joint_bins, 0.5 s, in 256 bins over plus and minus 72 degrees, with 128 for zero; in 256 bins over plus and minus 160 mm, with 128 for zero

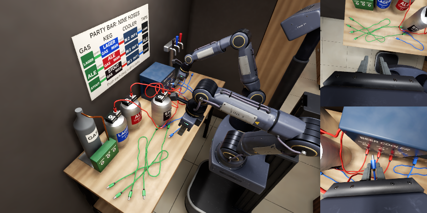R joints -23 31 -29 96 5 34 -25, 561 -203 960, 37 12 -92, 32 -95 1, 14. L joints -3 -27 -2 107 -21 84 0, 276 329 1163, 26 1 -97, 4 -100 0, 31. Torso joints 499. Base. Camera 106 814 1759, 36 -64 -68, -86 -50 1

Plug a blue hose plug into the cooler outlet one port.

102 142 109 136 130 112 172 1 128 128 128 128 128 128 128 72 128 128 128 128
